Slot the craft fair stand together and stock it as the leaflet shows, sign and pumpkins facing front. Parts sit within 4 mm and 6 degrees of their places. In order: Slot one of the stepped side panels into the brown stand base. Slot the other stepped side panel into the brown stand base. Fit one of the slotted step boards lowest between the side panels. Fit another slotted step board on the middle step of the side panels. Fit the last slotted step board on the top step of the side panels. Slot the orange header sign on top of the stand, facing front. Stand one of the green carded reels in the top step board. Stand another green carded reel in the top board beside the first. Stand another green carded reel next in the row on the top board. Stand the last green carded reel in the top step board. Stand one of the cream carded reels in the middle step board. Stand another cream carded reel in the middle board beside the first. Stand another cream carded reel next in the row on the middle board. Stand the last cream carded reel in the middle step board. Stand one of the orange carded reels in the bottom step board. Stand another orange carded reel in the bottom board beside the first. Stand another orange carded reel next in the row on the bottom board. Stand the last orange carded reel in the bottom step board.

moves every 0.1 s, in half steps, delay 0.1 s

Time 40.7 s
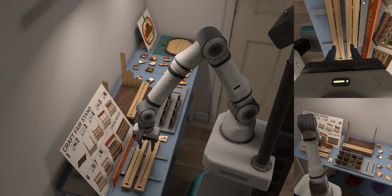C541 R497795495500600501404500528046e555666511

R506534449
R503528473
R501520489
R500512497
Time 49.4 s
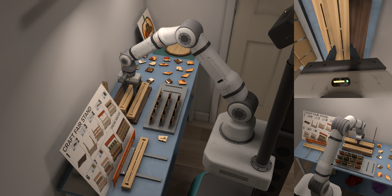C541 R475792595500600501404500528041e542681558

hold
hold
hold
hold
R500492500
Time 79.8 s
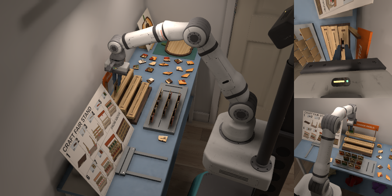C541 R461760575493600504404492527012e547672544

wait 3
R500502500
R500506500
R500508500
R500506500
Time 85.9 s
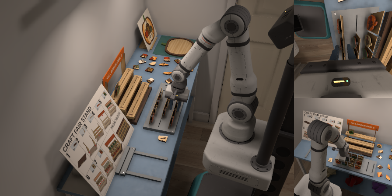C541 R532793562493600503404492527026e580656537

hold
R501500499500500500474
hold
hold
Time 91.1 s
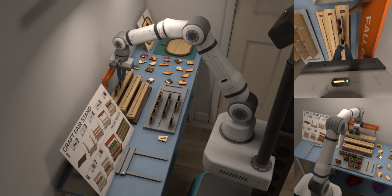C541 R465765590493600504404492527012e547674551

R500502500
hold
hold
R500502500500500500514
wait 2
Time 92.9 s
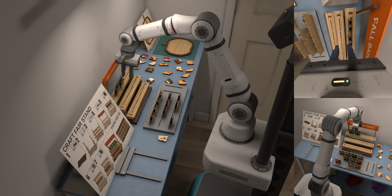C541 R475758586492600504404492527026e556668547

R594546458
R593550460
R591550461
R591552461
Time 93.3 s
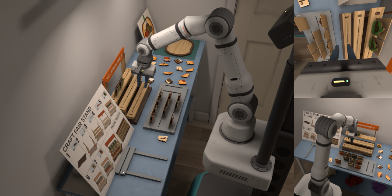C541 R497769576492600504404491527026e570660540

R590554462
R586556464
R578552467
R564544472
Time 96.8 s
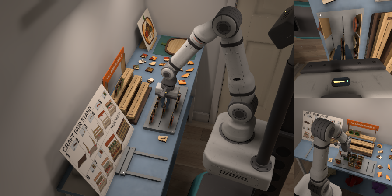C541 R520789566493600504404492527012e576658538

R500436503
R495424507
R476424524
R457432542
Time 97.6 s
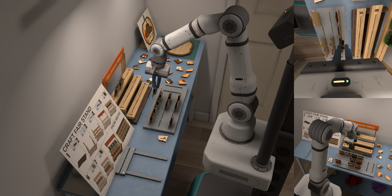C541 R505764580493600503404492528012e577657539

R416478565
R414482563
R413484562
R410488559
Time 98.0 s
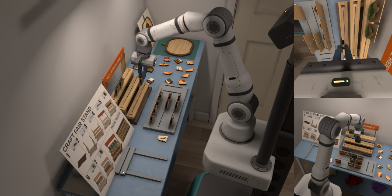C541 R490761591493600503404493527012e567662546

R418492552
R427498544
R446500532
R462504521
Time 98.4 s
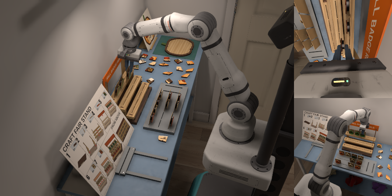C541 R472759603493600503404493527012e552673555

R480506510
R491508505
R497504503
hold
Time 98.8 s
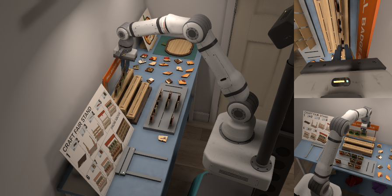C541 R469761604493600504404492527012e549675557

hold
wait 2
R500504500
R500508500
R501508499
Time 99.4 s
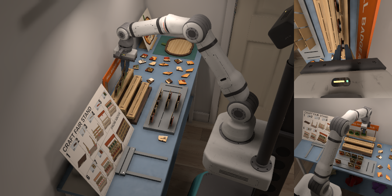C541 R469761604493600504404492527012e549675557

R501506499
hold
R500504500
R500504500
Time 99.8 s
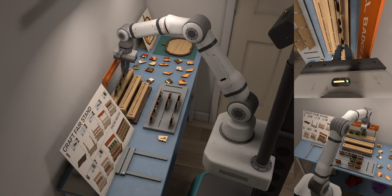C541 R469762604493600504404492527012e549675557

R500504500
R500504500
R500506500
R501508499
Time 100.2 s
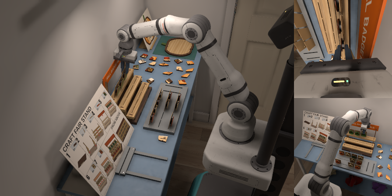C541 R469764604493600504404492527012e548676557

R501508499
R500506500
R500504500
hold
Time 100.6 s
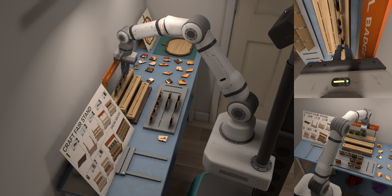C541 R469765604493600504404492527012e548676557

R500500500
hold
hold
R500502500500500500514
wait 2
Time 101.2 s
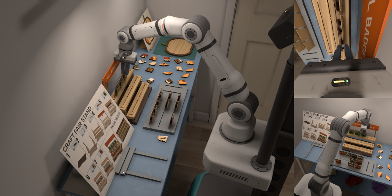C541 R469765604493600503404492527022e548676557

hold
R500490500
R501476499
R504462499
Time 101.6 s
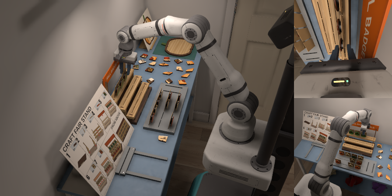C541 R469763604493600503404492527026e548676557

R507452499
R517460492
R536482484
R558512472
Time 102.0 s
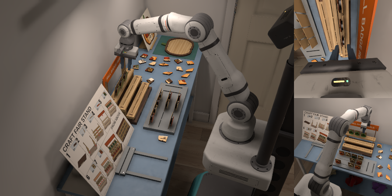C541 R473756602493600504404492527026e553672555

R578536465
R587550459
R590556457
R589562458
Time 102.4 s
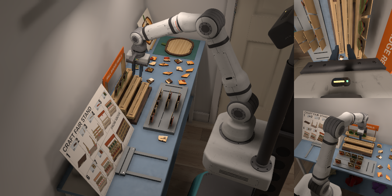C541 R488764595492600504404492527026e561666550

R587566459
R581564462
R576560464
R561552472
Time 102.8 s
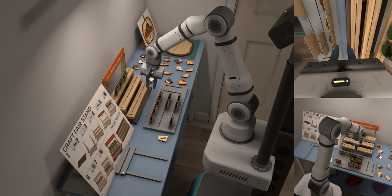C541 R507779586492600504404492528026e570661546

R542540481
R525528489
R512520492
R503512497
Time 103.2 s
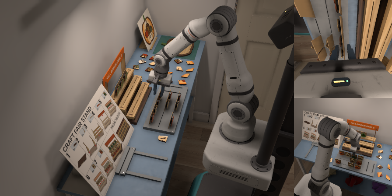C541 R513786583493600504404492527026e570661546

hold
hold
hold
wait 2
R500512500
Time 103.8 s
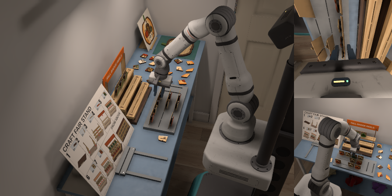C541 R513787583493600503404492527026e570661546

R500526500
R499534501
R499530501
R500518500
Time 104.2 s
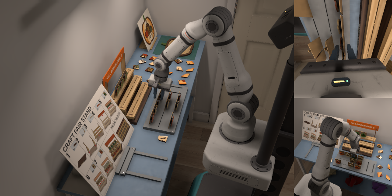C541 R512792583493600503404492527026e566663549

hold
hold
R500498500500500500474
hold
hold
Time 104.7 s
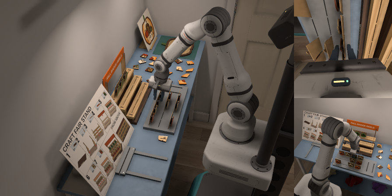C541 R513793583493600503404492527025e565664549

hold
hold
R500500500
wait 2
R500494500
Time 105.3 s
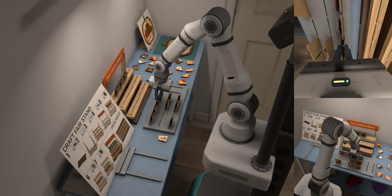C541 R512793583493600503404492527012e565664549

R500488500
R500484500
R500480500
R503468500
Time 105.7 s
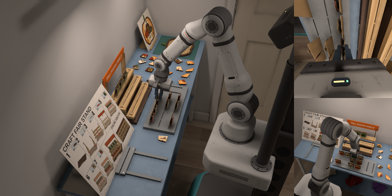C541 R512790583493600503404492527012e567662548

R503450500
R503428503
R498410510
R486408526
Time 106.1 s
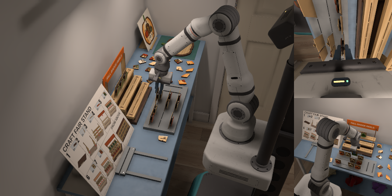C541 R513777584493600504404492527012e575659543

R472420544
R451438560
R435454569
R424468571
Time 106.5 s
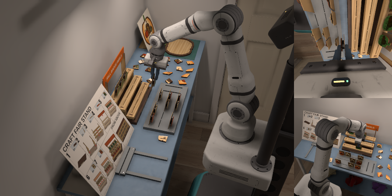C541 R504762595493600503404492527012e573660546

R418478571
R416484568
R413490565
R418496558
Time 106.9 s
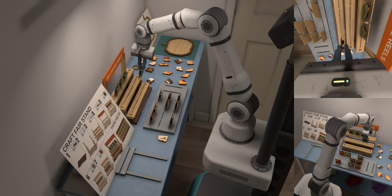C541 R489759608493600503404493527012e564666554

R428500549
R446502535
R463504522
R479508513
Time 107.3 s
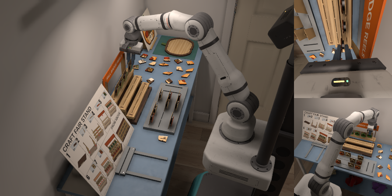C541 R475759617493600503404493527012e551677563

R490508507
R497506503500502500500
R500502500
hold
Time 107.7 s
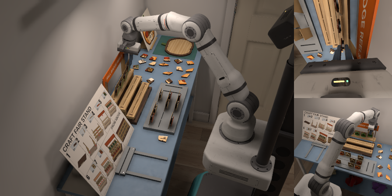C541 R474760618493600503404492528012e549678564

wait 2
R501502499
R501506499
R501508499
R500506500
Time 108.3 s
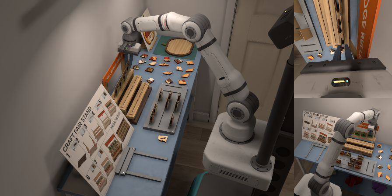C541 R474761618493600503404492528012e549678564

R501504501
R501502501
R500504500
R500504500
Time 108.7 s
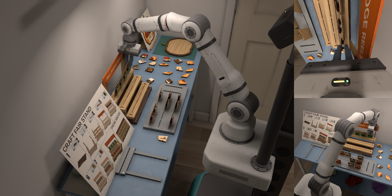C541 R474762618493600503404492528012e549678564

R500506500
R501506499
R501508499
R501508499
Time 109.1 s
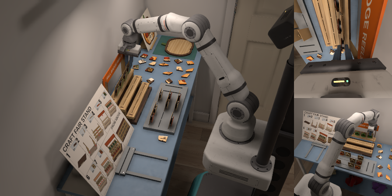C541 R474764618493600504404492528012e549678564

R500508500
R500506500
hold
hold
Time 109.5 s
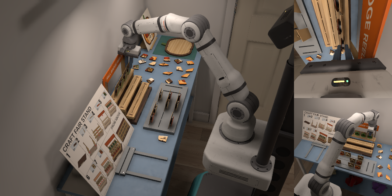C541 R474765618493600504404492528012e549679564

R501500499500500500514
hold
hold
hold
hold
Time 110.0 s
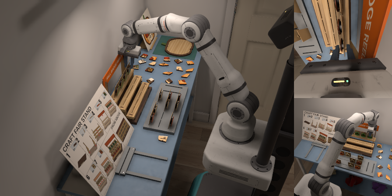C541 R474765618493600504404492528026e549679564

hold
R501492501
R501480501
R504464499
R506452495
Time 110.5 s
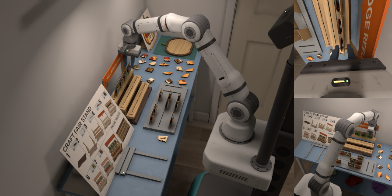C541 R474762618493600504404492528026e550678564

R514458482
R528480462
R543506443
R555524426
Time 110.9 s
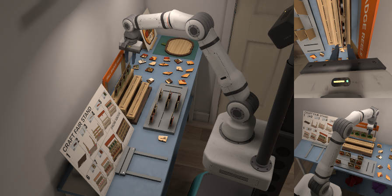C541 R478756613493600504404492528026e555672558

R558538418
R558546415
R558550418
R560552420
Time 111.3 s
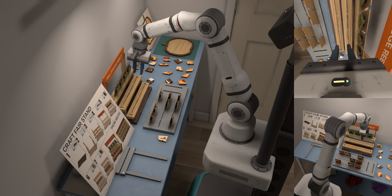C541 R490765596493600504404492528026e564664549

R558554421500498500500
R557554420
R554554425
R548552430
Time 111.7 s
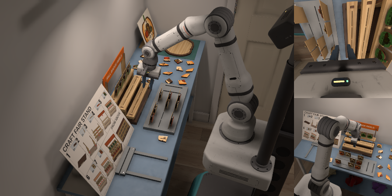C541 R501776580492600504404491527026e570660542

R537544445
R526534460
R515524478
R508518490
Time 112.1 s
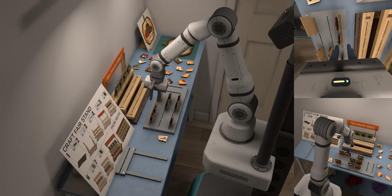C541 R508785570492600504404492527026e570660540

R503510497
R501504499
hold
hold
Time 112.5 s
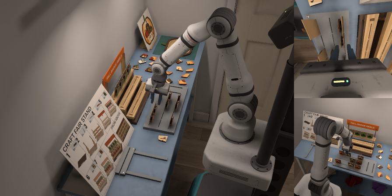C541 R509787569493600504404492527026e569660540

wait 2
R499514501
R499526501
R497534500
R497530500
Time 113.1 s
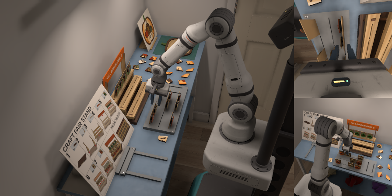C541 R508790569493600504404492527026e566662542

R499518501
hold
hold
R501500499500500500474
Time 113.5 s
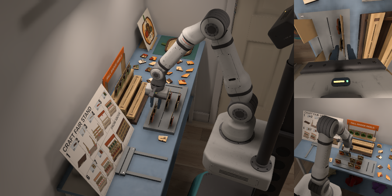C541 R508793569493600504404492527026e564663543

hold
hold
R500498500
hold
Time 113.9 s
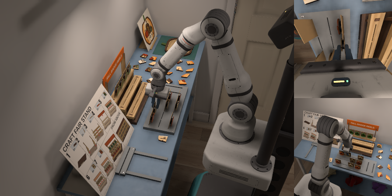C541 R508793569493600504404492527012e564663543

hold
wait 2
R500492500
R500486500
R500480500
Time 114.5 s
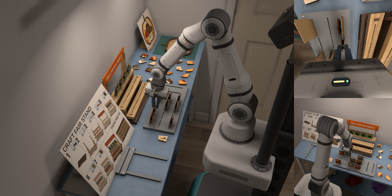C541 R508792569493600504404492527012e565662542

R500476500
R492464500
R477452502
R449442506
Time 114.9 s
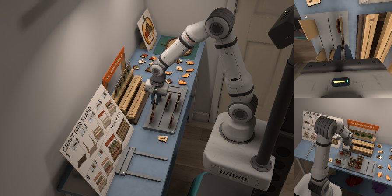C541 R507786569492600504404492527012e568661541

R423440510
R403442509
R398448509
R399458507
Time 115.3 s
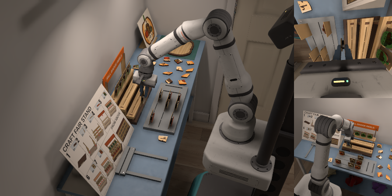C541 R488773571493600504404492527012e563663541

R408470505
R428486503
R450498502
R474508501
